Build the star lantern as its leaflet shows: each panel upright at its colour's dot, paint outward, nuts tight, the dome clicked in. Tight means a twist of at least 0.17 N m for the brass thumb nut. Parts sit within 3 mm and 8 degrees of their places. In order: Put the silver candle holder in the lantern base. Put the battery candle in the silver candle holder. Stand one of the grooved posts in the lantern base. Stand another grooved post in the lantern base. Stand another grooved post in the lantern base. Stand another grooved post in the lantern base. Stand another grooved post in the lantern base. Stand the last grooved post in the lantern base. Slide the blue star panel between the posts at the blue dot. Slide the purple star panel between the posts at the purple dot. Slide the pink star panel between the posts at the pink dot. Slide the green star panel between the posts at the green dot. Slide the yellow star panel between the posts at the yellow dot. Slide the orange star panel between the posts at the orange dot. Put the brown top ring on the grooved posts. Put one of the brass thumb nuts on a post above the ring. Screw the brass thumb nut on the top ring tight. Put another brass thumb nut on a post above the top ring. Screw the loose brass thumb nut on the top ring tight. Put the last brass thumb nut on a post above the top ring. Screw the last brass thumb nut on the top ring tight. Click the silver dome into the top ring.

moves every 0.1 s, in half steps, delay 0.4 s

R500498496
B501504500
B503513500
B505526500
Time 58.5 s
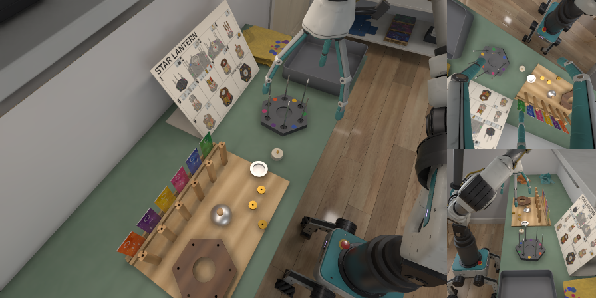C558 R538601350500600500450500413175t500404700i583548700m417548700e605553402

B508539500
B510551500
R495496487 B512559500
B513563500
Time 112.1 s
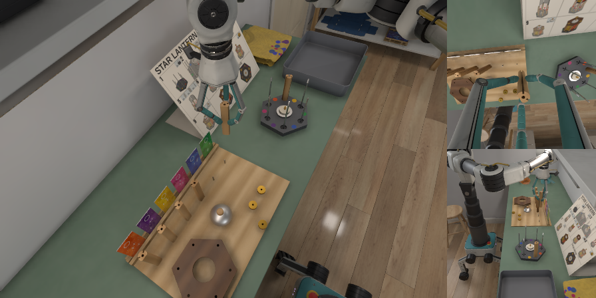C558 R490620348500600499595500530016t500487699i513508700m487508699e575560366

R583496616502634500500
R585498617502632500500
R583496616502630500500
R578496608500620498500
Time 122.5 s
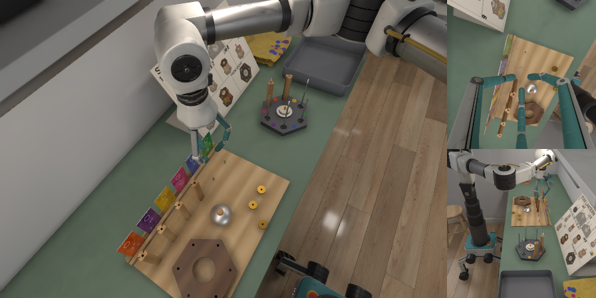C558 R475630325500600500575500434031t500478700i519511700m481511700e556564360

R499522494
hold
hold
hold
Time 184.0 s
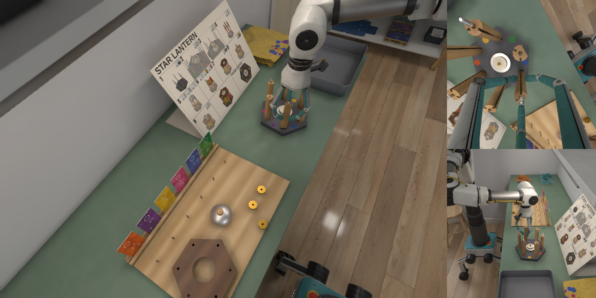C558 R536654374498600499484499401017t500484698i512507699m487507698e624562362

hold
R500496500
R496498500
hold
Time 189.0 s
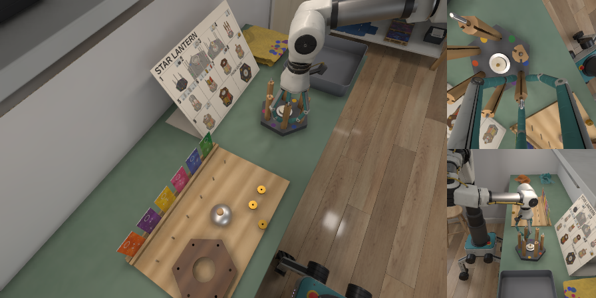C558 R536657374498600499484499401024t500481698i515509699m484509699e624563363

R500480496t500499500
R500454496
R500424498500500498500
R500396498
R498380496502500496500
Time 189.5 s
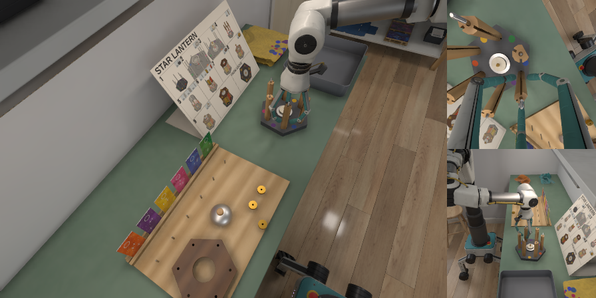C558 R536657374498600499484498401030t500479700i518511699m482510699e624563362

R491386491502496496500
R475408484502490496500
R449440471500478498500
R418466456500464498500e421506523
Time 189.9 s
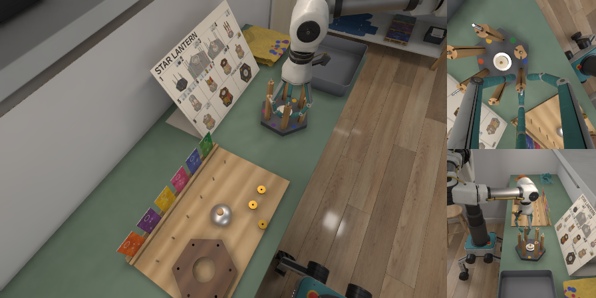C558 R536647374498600499484499401030t500478699i518511699m481511699e625561362

R393486442500450498500
R374492432500442500500
R363496425500436500500
R359498422500434500500
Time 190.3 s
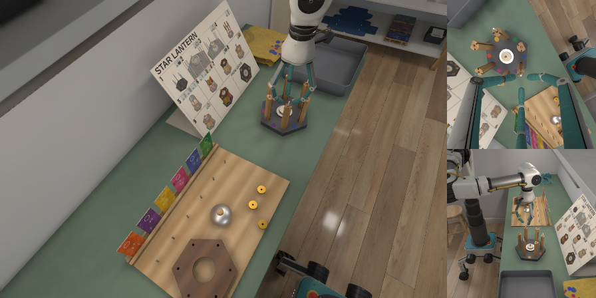C558 R533631372499600500489500401030t500478699i518511699m481511699e622560363

R355498422500434500500
R355498422500434502500
R357496422500434502500
R357496422502434502500
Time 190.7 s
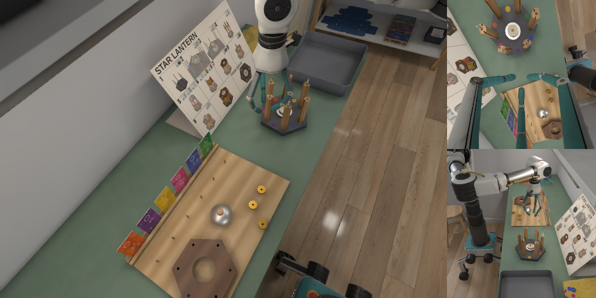C558 R514630362500600500519500402030t500478699i518511699m481511699e602562367

R363500425502436502500
R370508427502440502500
R391524439500450502500
R420544454500462502500
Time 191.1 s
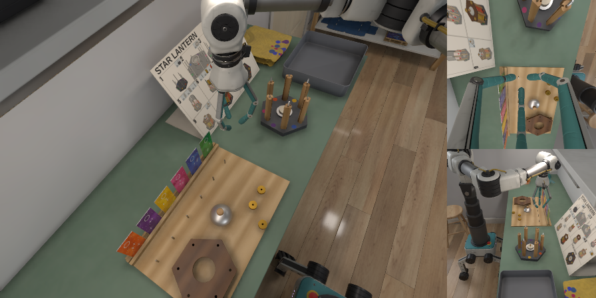C558 R490630350501600499554499416030t500478699i518511699m481511699e577564366

R451556471500476502500
R477554484
R491540493
hold
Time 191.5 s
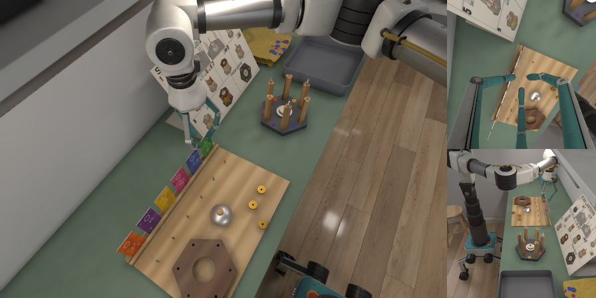C558 R469631338501600500579499439030t500478699i518511699m481511699e554565359

hold
hold
R502498496
hold
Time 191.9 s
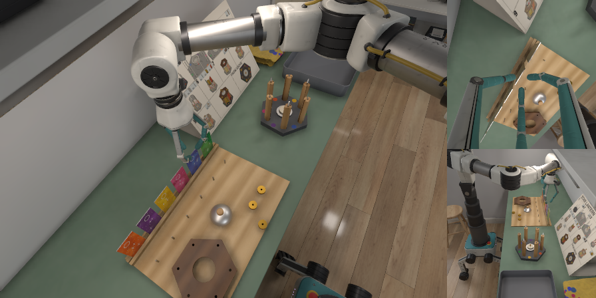C558 R462640335501600500585499448030t500478699i518511699m481511699e549569356

hold
hold
R498506498t500502500i498499500m502499500
R498516498t500505500i496498500m504498500
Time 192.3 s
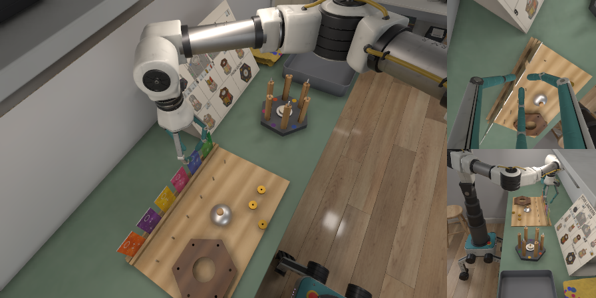C558 R462641335500600500585500448030t500478699i518511699m481511699e549570356

R498532498
R498544498t500505500i496498500m503498500
R498544498t500502500e500514496
R498536498t500507498i491495497m509495497
Rt500501500i499499500m501500500
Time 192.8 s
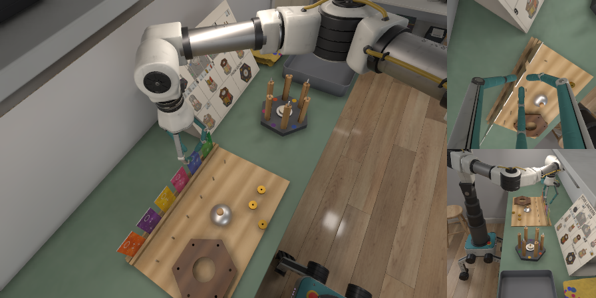C558 R462643335500600500585500448024t500482699i516509699m484509699e549570355

R502510496t500506498i494496498m506497498
Rt500497501i504502502m497502502
Rt500497501
hold
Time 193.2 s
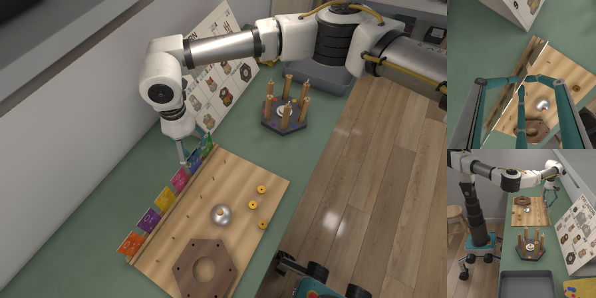C558 R462650335500600500585499448009t500488698i509505698m490506698e548572355

hold
Rt500504500i496497500m504497500
hold
Rt500505500i495497500m504497500
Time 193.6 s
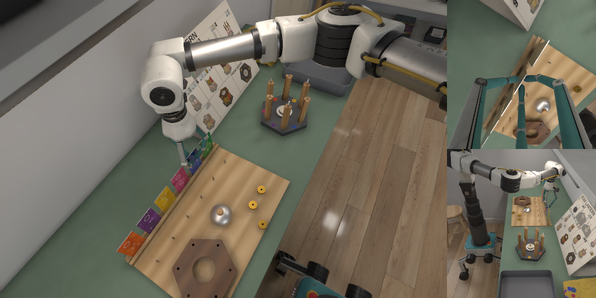C558 R462651335500600500585500448015t500486699i512507699m488507699e548573355

Rt500504500i495498500m504498500
Rt500504500i495498500m504498500
Rt500499500i499499500m505497500
Rt500505498i494496497m506496497
Rt500516494i481489491m517489491
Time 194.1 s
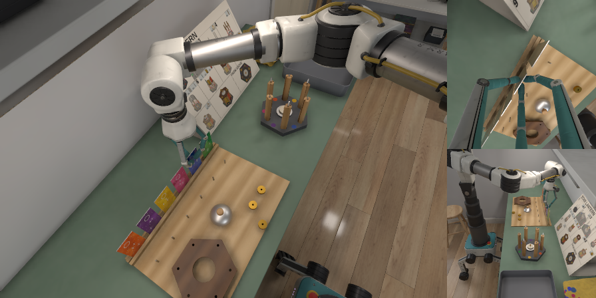C558 R462651335500600500585500448006t500490699i508504700m492504699e548573355

Rt500525489i470483483m529483483
Rt500527488i467481481m532481481
R500490496t500526488i468481481
R500478498
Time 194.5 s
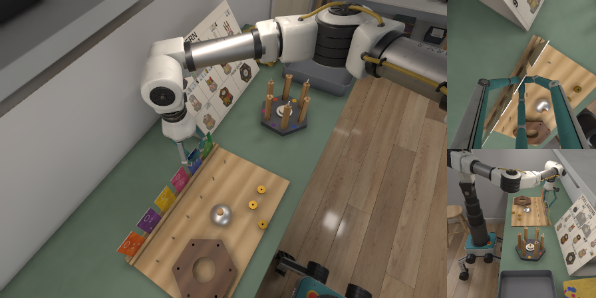C558 R462651335500600500585500448001t500491700i506503700m495503700e548573355

R502450496
R507420495
R513388489
R524364482
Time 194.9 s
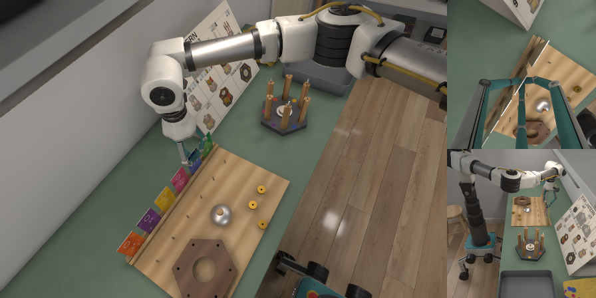C558 R462651335500600500585500448000t500494698i504503699m496503699e548573355

R538366486500502500500
R553384493500506500500
R575418511500512500500
R602450530500520500500
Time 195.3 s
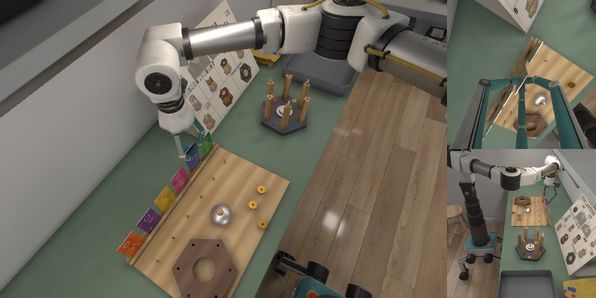C558 R462640334500600500585500448000t500494698i504503699m496503699e549568356

R626476546498528500500
R643490556498534500500
R653494561498536502500
R655498563498538502500
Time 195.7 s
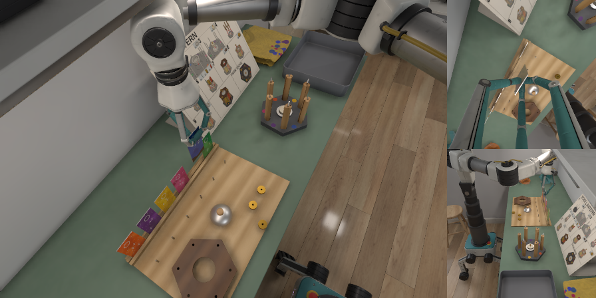C558 R470621334499600500584501445000t500494698i504503699m496503699e555561359

R657498563498538502500
R655496563498538500500
R655498561498536500500
R655496561498536500500
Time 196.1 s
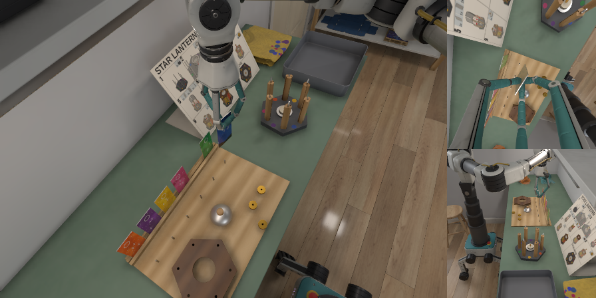C558 R491618343498600499573501432000t500494698i504503699m496503699e577560366

R651496563496536500500
R643496564498534500500
R616498567498528500500
R583498574498518500500
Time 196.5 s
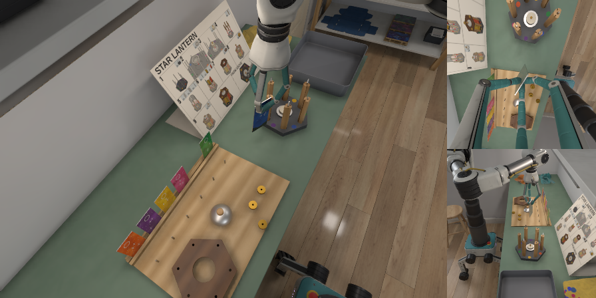C558 R516618354496600499557501418000t500494698i504503699m496503699e606559367

R545496573
R518498562
R502498542
hold
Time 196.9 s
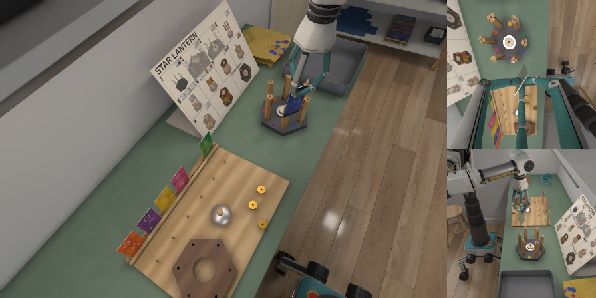C558 R540618365495600498540500408000t500494698i504503699m496503699e631556360

hold
R500496498502500500500
R500496498
hold
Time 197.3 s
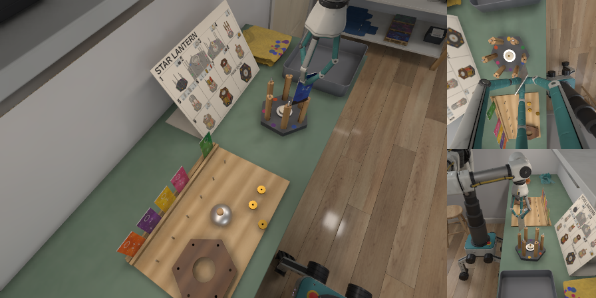C558 R545618376495600497537499407000t500494698i504503699m496503699e635555358

hold
hold
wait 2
R499502494
R499506492
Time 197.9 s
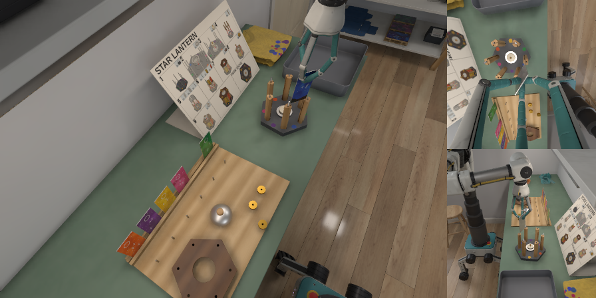C558 R545618377495600498537500407000t500494698i504503699m496503699e634555358

R499506492
R501504494
R500502496
hold
R502502498
hold
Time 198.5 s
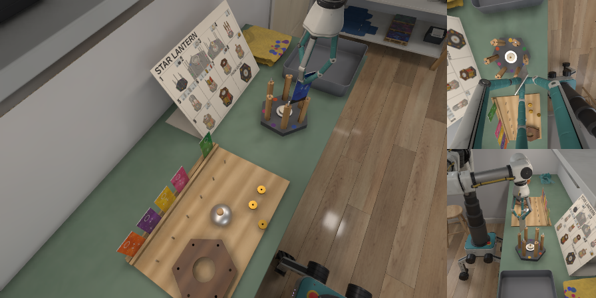C558 R545619377495600498537500407000t500494698i504503699m496503699e634555358

R504500498
R502500498
R502502496
R500504496
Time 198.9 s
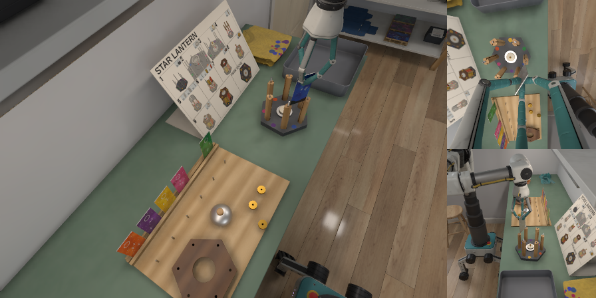C558 R545620377495600498537500407000t500494698i504503699m496503699e634555358

hold
hold
hold
hold
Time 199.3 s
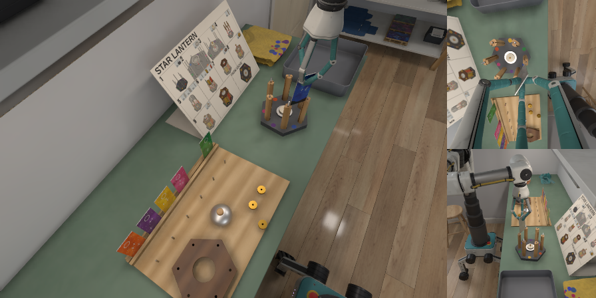C558 R545621377495600498537500407000t500494698i504503699m496503699e635555358

R498508496500500496500
R494518495501500494500
R490538495501500490500
R488556497501500490500
R492578497
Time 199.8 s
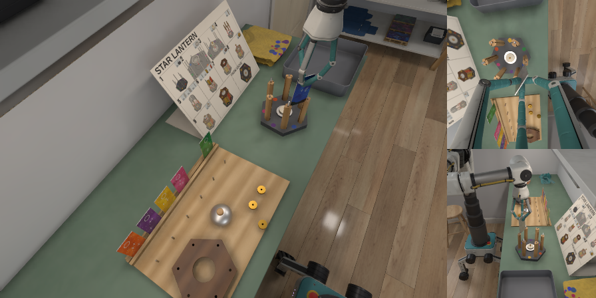C558 R545621377495600498537500407000t500494698i504503699m496503699e635555358

R496594498
R502594496
R504586496
R502564496502500500500
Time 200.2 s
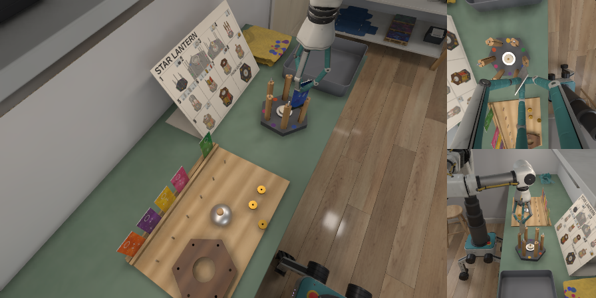C558 R544628376500600498537498407000t500494698i504503699m496503699e631557360

R500542496
R500522496
hold
hold
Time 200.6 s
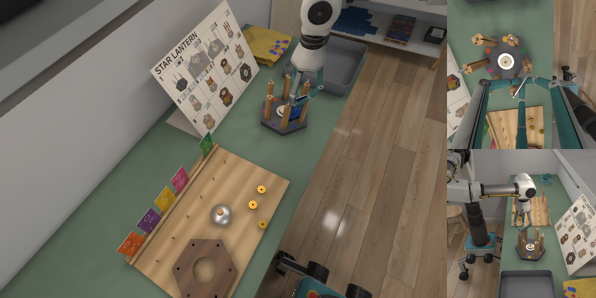C558 R544643377501600498537498407000t500494698i504503699m496503699e630559360

hold
Rt500513495i483490492m516490492
Rt500499500i500500501m500500501
Ri501500500m499500500
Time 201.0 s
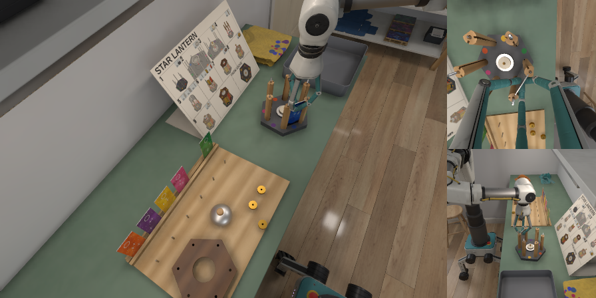C558 R544648376501600499537498407000t500494698i504503699m496503699e629560361

Rt500499500i501501500m499501500
Rt500499500i501501499m499501499
Rt500498499i502501499m498501499
Rt500494500i506502500m495502500
Rt500494501m495502501
Rt500497501
Rt500500501m498501500
Ri501500500
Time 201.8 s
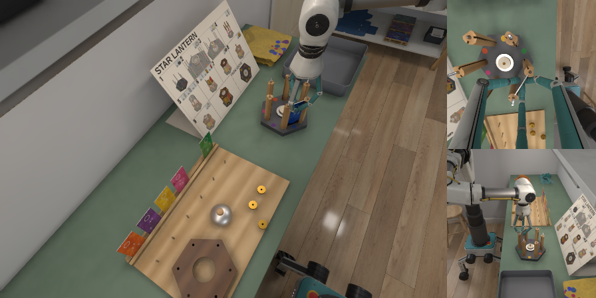C558 R544648376501600499537498407006t500490698i507505699m493505699e629560361

Rm499500500
R500490496
R500478496
R500452496
R500424496502500502500
R495410491
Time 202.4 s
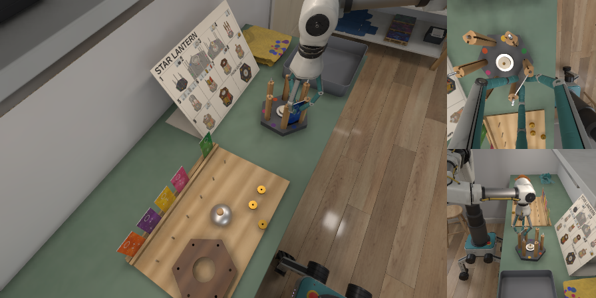C558 R544648376501600499537498407015t500486700i512507700m488508699e629560361

R483412484502496502500
R463434466502494500500
R435460446500488500500e448504521
R407482425500484500500e419510528
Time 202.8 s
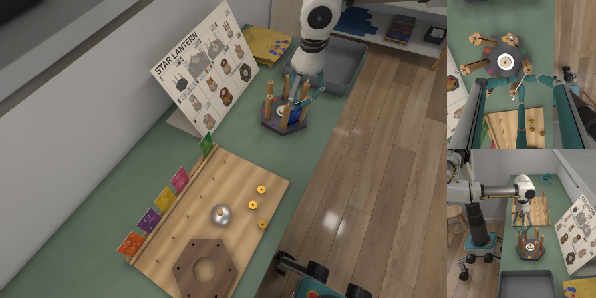C558 R544642376501600499537499407016t500486700i512507700m488507700e630559360

R386492411500480500500
R375496400500478500500
R371496395500478500500
R370496393500478500500
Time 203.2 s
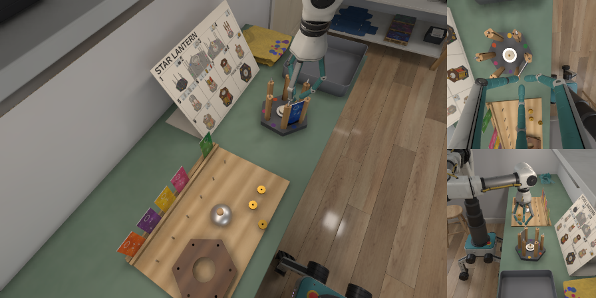C558 R539631372500600500539500408016t500486700i512507700m488507700e627559362

R372496393500478500500
R369498395500478500500e352514498
R369498395500478502500e350510488
R370498393500478502500e349508478
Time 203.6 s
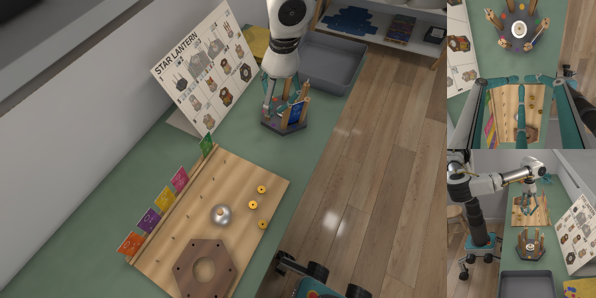C558 R520630357500600500550500413016t500486700i512507700m488507700e608561366

R370498393500478502500e350508468
R370498393500478502500
R369496395500478502500
R371496395502478502500
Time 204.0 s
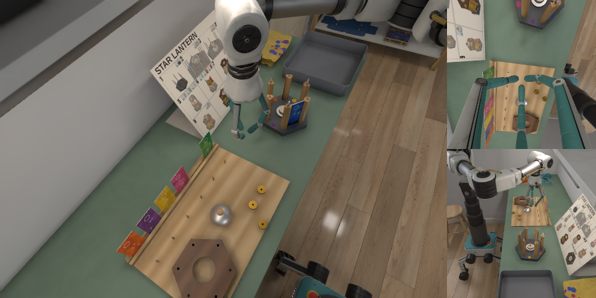C558 R498630341501600500560499420016t500486700i512507700m488507700e582564367

R371496395502478502500
R372498393502478502500
R370498393500478502500
R373500397500478502500
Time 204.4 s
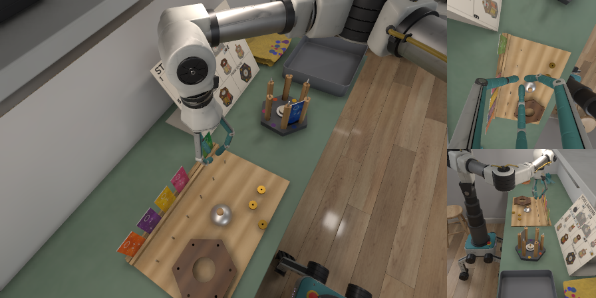C558 R477630323501600499570499428016t500486700i512507700m488507700e557565360

R381506402500480502500
R400522416500482502500
R426544437500488502500
R454558459502492502500
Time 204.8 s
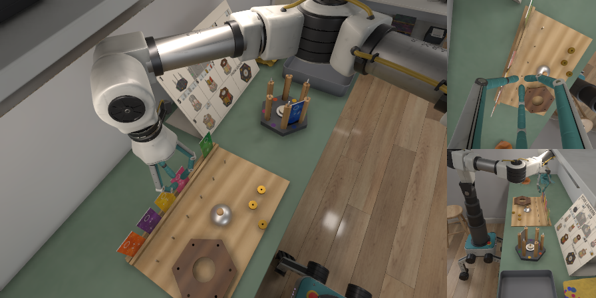C558 R456630307501600500578499438016t500486700i512507700m488507700e534565346

R476556480
R491540491
hold
R500506498500500502500
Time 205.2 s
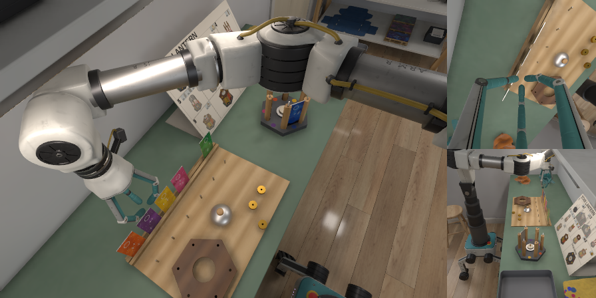C558 R438633292501600499584499446016t500486700i512507700m488507700e518565330

hold
hold
hold
hold
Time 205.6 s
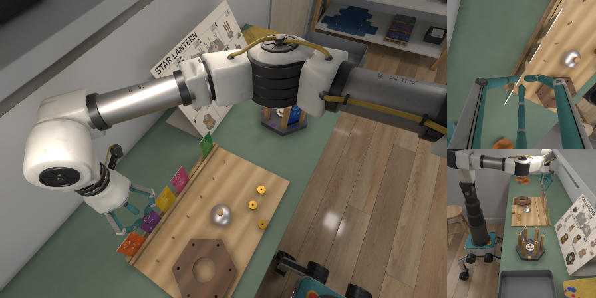C558 R435641290501600500585500448016t500486700i512507700m488507700e516568327

hold
R500506498
R500516498
R498534498500498500500
R498546498
R500546498
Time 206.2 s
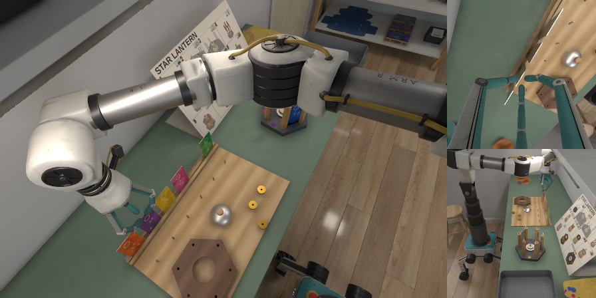C558 R435641290500600500585500448016t500486700i512507700m488507700e516569327

R502536498
R502520498
hold
hold
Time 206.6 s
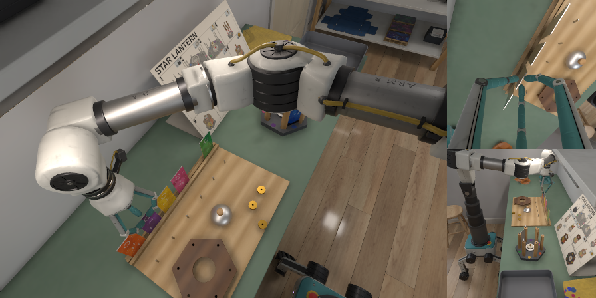C558 R434647290500600500586500448016t500486700i512507700m488507700e516571326

hold
R500498496
hold
hold
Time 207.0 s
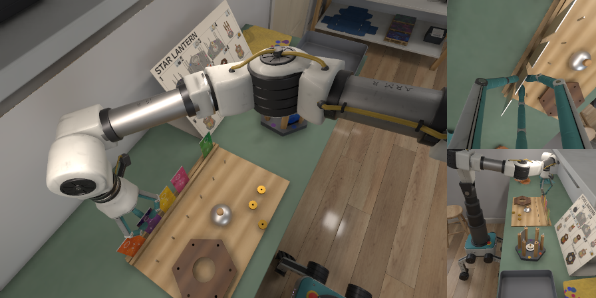C558 R434651290500600500586500448016t500486700i512507700m488507700e516573326

Rt500505500i495497500m504497500
hold
Rt500505500i495497500m505497500
Rt500505500i495497500m505498500
Rt500501500i495497500m505497500
Rt500502499i498499499m501499499
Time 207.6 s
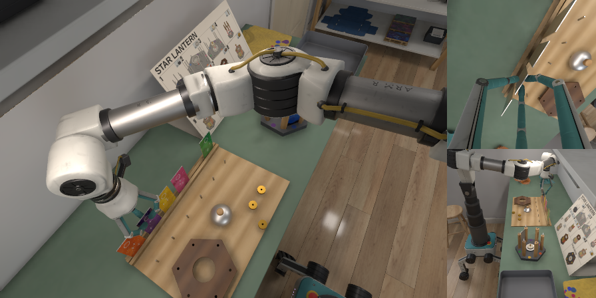C558 R434651290500600500586500448010t500489700i510506700m490506700e516573326

Rt500512495i487492493m512492494
Rt500522490i476485486m524485486
Rt500528487i469480481m532480481
hold
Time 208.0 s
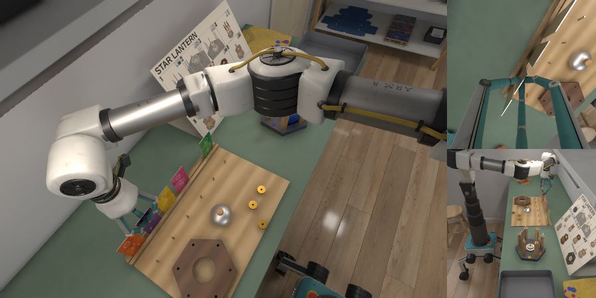C558 R434651290500600500586500448002t500491700i506504700m494504700e516573326

R502490498t500525489i469481482m531481482
R500478498
R502450496
R507418493
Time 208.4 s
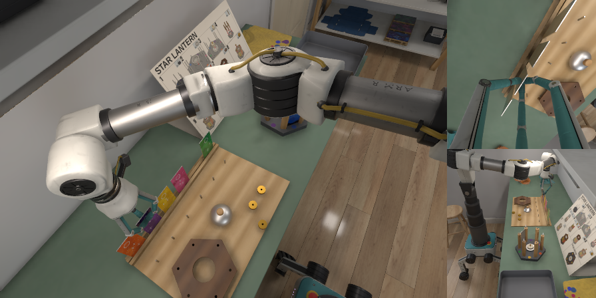C558 R434651290500600500586500448000t500494698i503503698m496503698e516573326

R515386489
R526364484
R535366489500506500500
R546386502500512500500
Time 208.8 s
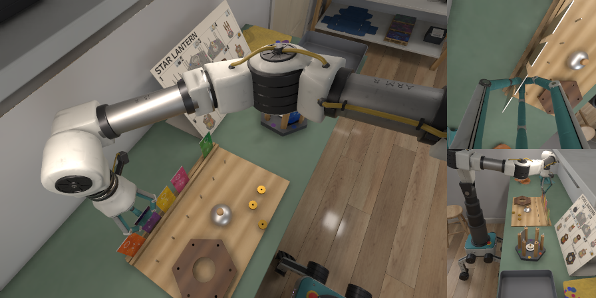C558 R434647290500600500586500448000t500494698i503503698m496503698e516572326

R561420530500526500500
R579452560500540500500
R598478588500554500500
R610490607500564500500
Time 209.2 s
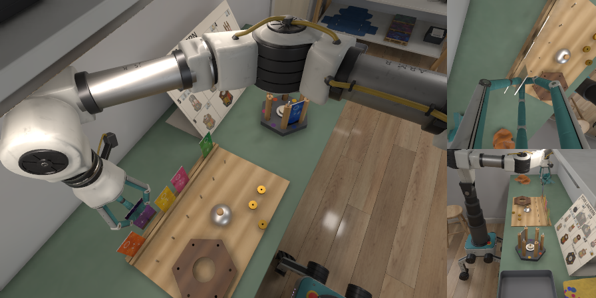C558 R438626289499600500585501447000t500494698i503503698m496503698e517563329

R618496616500568500500
R619498618500570500500
R621500618500570500500
R621498618500572500500
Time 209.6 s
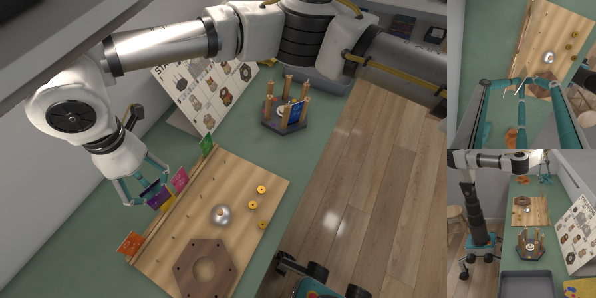C558 R451618299498600500571501429000t500494698i503503698m496503698e527559340

R621496618500572500500
R621496618500572500500
R619498618500570500500
R619498618500570500500
